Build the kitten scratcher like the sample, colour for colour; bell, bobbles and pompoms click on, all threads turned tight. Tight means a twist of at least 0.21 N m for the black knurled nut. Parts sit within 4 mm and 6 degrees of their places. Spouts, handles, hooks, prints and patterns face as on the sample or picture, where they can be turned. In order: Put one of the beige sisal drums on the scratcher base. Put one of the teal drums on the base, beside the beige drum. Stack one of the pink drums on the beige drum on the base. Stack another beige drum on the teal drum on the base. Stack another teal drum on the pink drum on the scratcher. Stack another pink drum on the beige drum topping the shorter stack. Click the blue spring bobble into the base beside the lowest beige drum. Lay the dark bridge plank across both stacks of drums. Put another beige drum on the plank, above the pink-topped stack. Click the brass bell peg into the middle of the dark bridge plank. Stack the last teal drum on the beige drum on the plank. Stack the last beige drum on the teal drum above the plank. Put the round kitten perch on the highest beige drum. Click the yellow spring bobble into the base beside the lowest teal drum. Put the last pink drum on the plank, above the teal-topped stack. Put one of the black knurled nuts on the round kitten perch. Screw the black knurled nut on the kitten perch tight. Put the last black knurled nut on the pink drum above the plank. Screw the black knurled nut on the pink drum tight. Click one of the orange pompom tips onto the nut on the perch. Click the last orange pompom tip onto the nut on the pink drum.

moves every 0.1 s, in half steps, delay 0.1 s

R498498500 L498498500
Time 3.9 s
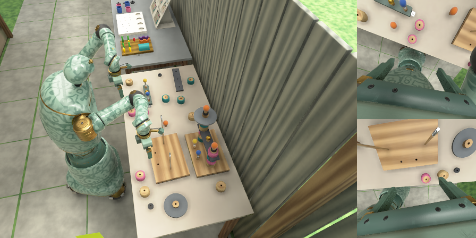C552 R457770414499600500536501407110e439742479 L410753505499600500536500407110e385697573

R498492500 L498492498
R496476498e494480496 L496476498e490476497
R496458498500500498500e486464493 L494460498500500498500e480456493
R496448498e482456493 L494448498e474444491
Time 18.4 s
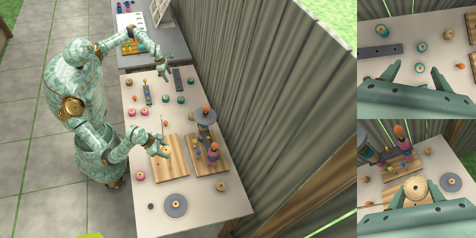C552 R485760403564577506509500400055e408777405 L483778561538592489479497402078e416729624

R515490519500464500500e520484507 L578544570497506482500
R509502514500476500500 L578544570497506484500
R502514508500488500500 L578542568497506484500
R500514504 L578542568497506482500
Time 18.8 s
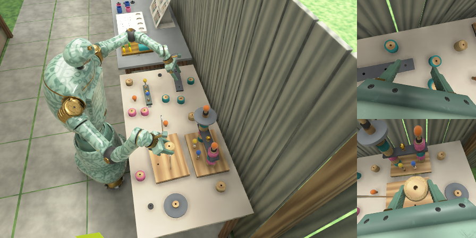C552 R489759407561576521533500406055e411774406 L499789577548587486474498403078e414738627

R498506500 L578542568495506482500
L576540568495506484500
L571536562497504484500
L554526545497504486500
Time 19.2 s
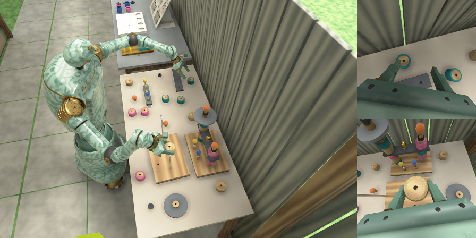C552 R489761408560576522534500406055e411775407 L515798591556581481469499405078e416745624

L534516528
L517506513500500494500
hold
hold
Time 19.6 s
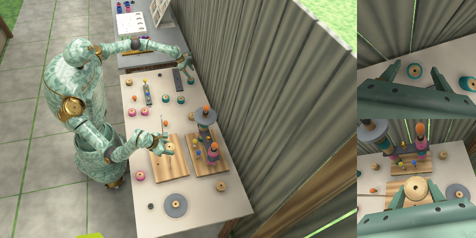C552 R489761408560576522534500406055e411775407 L523803599560577479467500406078e418750620

hold
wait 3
L500496500
hold
hold
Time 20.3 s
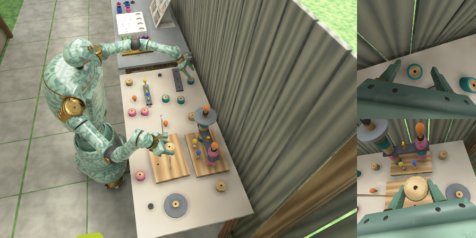C552 R489761408560576522534501406055e411775407 L523802599561577479467501405078e418750620

hold
R500514500500498500500
R500530498
R498534498
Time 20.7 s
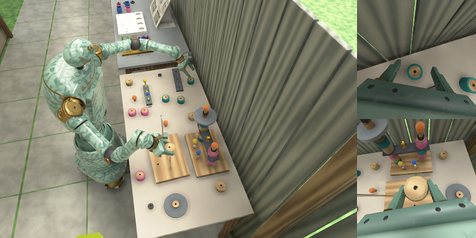C552 R489763408560577523535500406055e411776407 L523802599561577479467501405078e418749620

R498528500e493522516
R498518500
R498510500
hold
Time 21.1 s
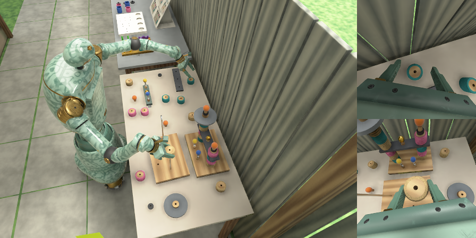C552 R489768408560576523535501406055e409780410 L523802599561577479467501405078e418749620

hold
hold
R500514500 L498530496498500502500
R500534500 L500562492
R500562500 L500580494
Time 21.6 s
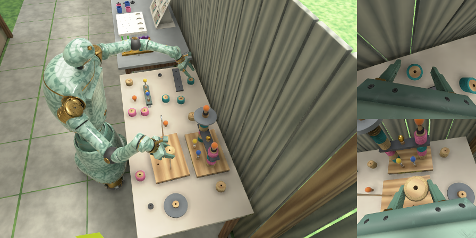C552 R489770408560577523535500406055e409781410 L523804598561577479467500405078e419750619

R498582500e476548533 L500572498
R496596500e470552538 L498552500
R498598500e468546532 L500532500500500500464
R498596498e465540526 L500512500
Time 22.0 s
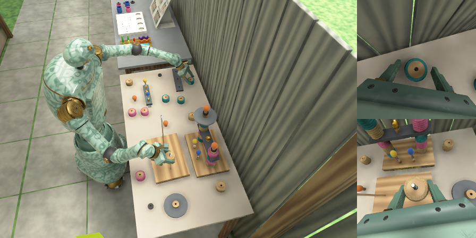C552 R489786408560577523535501406055e404790416 L523819597560577479467499406078e420758615

R498596498e465536524 L498504500
R498590498e469530522
R498578498
R498552498
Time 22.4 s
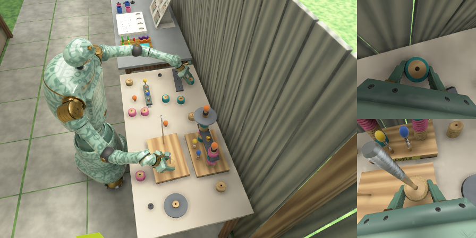C552 R489807408560577523535500406055e397797421 L523821597560577479467499405054e420759614

R498528498500500500519
hold
R498500500
hold
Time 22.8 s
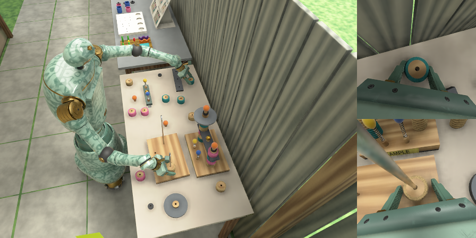C552 R488814407560577523535500406074e394799422 L523821597560577479467499405054e420759614

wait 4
L498500500
hold
hold
R492490496 L498478500
R484480495 L498452496
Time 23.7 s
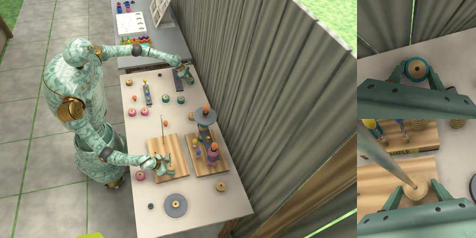C552 R488814407560577523535500406074e394799422 L523821597560577479467499405054e420759614

R471462490 L493430480500504498500e493460526
R463452486 L486426457500506500500
R465456488 L476432431500510500500
R476472491 L469442414500512500500
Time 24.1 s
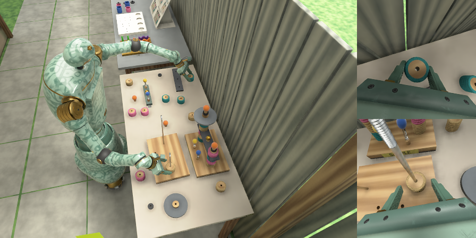C552 R482806405560577523535500406074e392799420 L521807591560577477465500406054e419752619

R488486497 L469448406500514500500
L469450404498514500500
L467450402498514500500
L467450402500514500500e513472489
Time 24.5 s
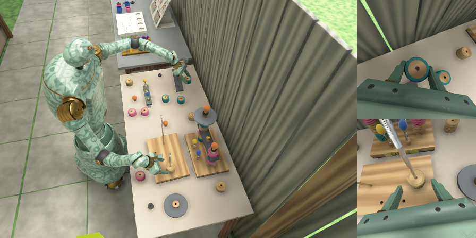C552 R480804404560577523535500406074e391799417 L515797572557577471456499410054e419747620

L467450404500514500500
L467450404500514502500
L467450406500514502500
L467448402500514500500
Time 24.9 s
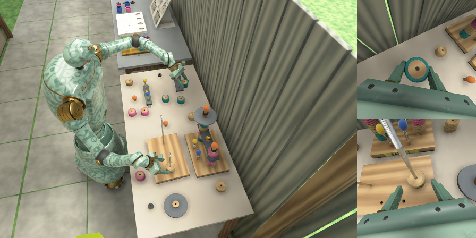C552 R480804404560577523535500406074e391799417 L508787552554577466448499415054e422742617

L467448402500514500500
L467450406500512500500
L467450406498512500500
L467450406498514500500e526468453
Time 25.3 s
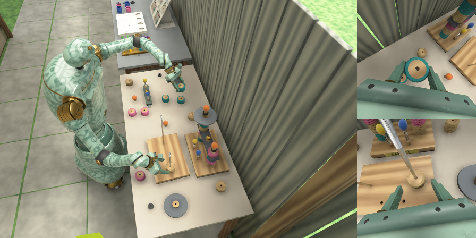C552 R480804404560577523535500406074e391799417 L502776531551577462440499420054e428737610

L467450406500514500500
L467448404500514500500
L467450404500514500500
L467450404500514500500
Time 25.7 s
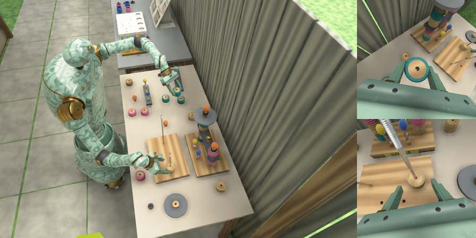C552 R480804404560577523535500406074e391799418 L495766511546577456432499426054e433731599

L467450406500512500500
L467448406498512500500
L467448406498514498500
L467450406500514498500
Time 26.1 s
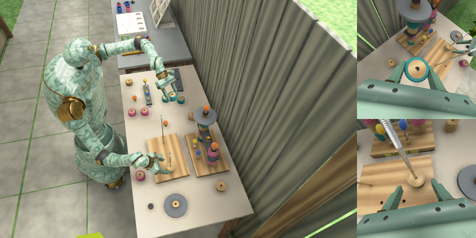C552 R480804404560577523535500406074e391799418 L489755491542577452426499433054e437724585

L467450408500512500500
L465450406498512500500
L467450408498514500500
L467450406500514500500
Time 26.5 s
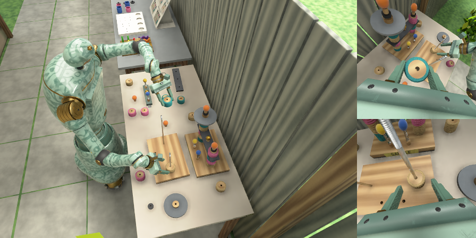C552 R480804404560577523535500406074e391799418 L482746471537577448420499440054e437718568

L467450406500512498500
L467456412500512498500
L477478439
L488502471498504500500
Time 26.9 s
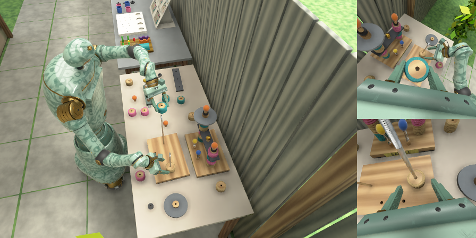C552 R480804404560577523535500406074e391799417 L476736452532578445414499448054e433714548

L498508492e500502496
Le500496500
hold
hold
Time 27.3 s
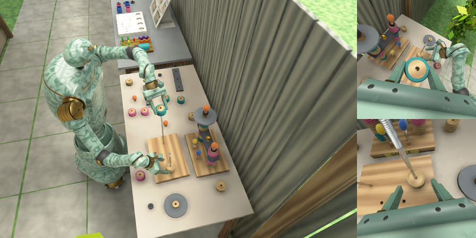C552 R480804404560577523535500406074e391799417 L476737450532577445414499449054e432713545

L498516502
L498530502502500498500
L498532500
L498526500
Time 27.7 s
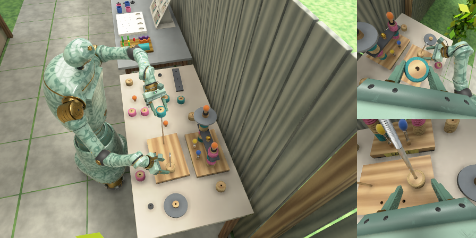C552 R480804404560577523535500406074e391799417 L476741450532577445414500449054e433715546

L498518502
L500510502
hold
hold
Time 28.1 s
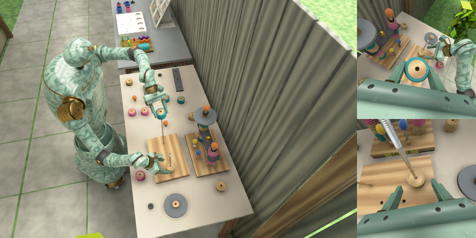C552 R480804404560577523535500406074e391799417 L476745450532577445414500449054e434717547

hold
L498512500
L498530500
L500556500
L498574500
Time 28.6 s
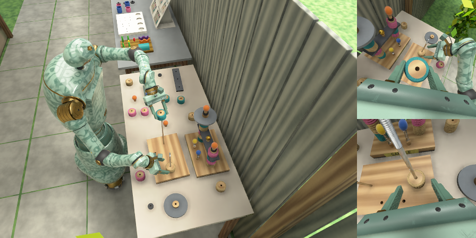C552 R480804404560577523535500406074e391799417 L476748450532577445414500449054e434719547

L498586502
L498588502
L500590500e504544506
L498590500e502542504
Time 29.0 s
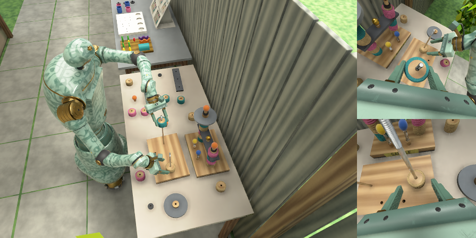C552 R480804404560577523535500406074e391799417 L475765450532577445414500449054e436728549

L498590500
L498588502
L500588500
L498590500
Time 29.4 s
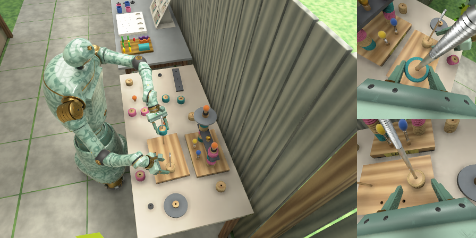C552 R480804404560577523535500406074e391799418 L475784450532577445414500449054e437738549

L498588500
L498590502
L500580502
L500568500498498500500e489534491
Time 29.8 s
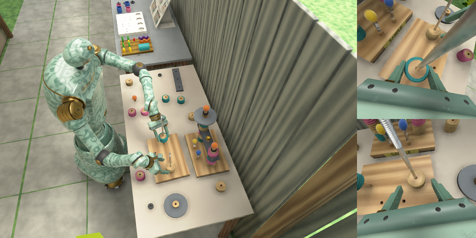C552 R480804404560577523535500406074e391799418 L475804450532577445414500449054e435750548

L498544500
L498522500500500500520
hold
hold
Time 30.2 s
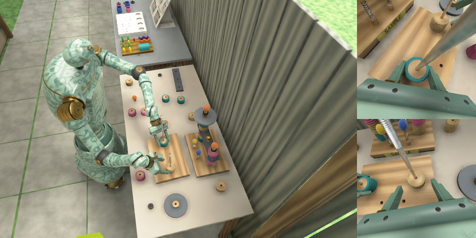C552 R480804404560577523535500406074e391799418 L475814450532577445414499449059e433755546

hold
hold
hold
R487500513500500500504e493510512 L495486510
R473502527 L489470523
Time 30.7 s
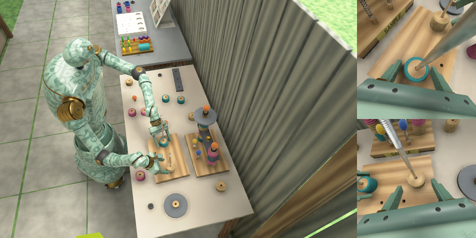C552 R480804404560577523535500406074e391799418 L475814450532577445414499449074e433755546

R453506551 L488454543500498500500
R438510569 L493446556500496500504
R438510585e444536543 L521460565500488500500
R445506593e453532551 L554478571500482500500
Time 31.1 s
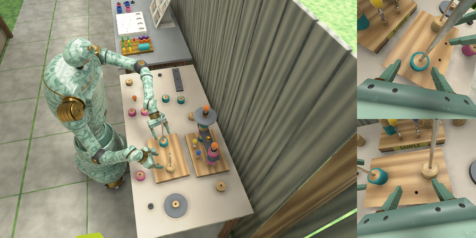C552 R470805416560577522535500406078e383805422 L474805459534577446415499447078e437750556

R457502600e465526554 L574492574500478500500
R466498606e473520554 L580496576500478500500
R472494608e481514557 L578498574500478500500
R474494610e483512561 L578496576500478500500
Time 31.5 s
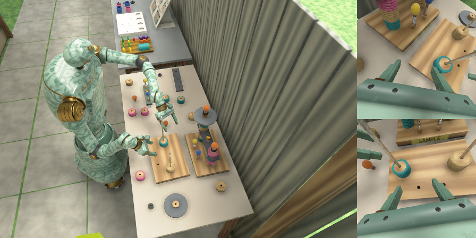C552 R461806437560577522535500406078e375810433 L489803475542577451425499434078e438748566

R474494610e483510563 L578496576500476500500
R472494610e483508565 L580496576500476498500
R472494610 L578496574502478498500
R474494608 L576496574502478500500
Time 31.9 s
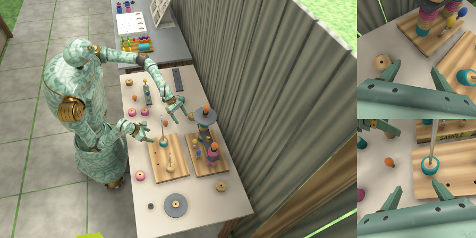C552 R456805460560577522535500406078e371812446 L505803490549577459437499423078e438747571

R474494608 L574496572500478500500
R474494608e488498539 L568498564500480498500
R474494608e499498520 L549498547500484498500
R472496610e511498509 L530498530500490500500
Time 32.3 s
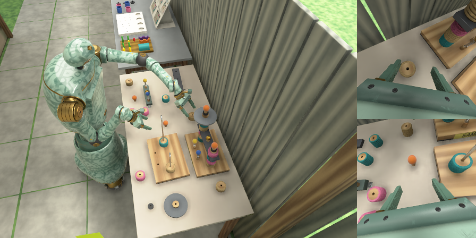C552 R450804482560577521535499406078e367812457 L520803505555577467449500414078e438748572

R472494610e521496509 L515498513
R472494610e525492517
R473496604e531490520
R475496595e533490522 L498498500
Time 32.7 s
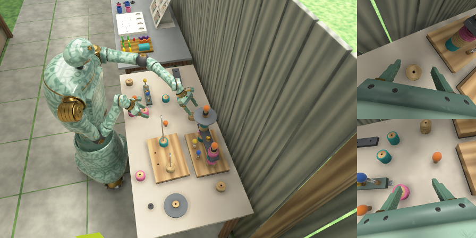C552 R444803505560577521535499406078e371811460 L523803508555577468451499413078e438748571

R482498571e533490514
R488498545e528492504
R493500520e518494499
R498500506e506498500
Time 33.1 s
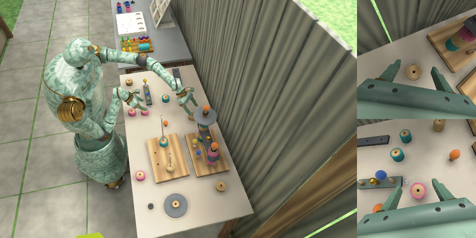C552 R441803518560577521535499406078e377810464 L523803508555577469451500413078e438748571

Re502498500
hold
hold
hold
R500530500
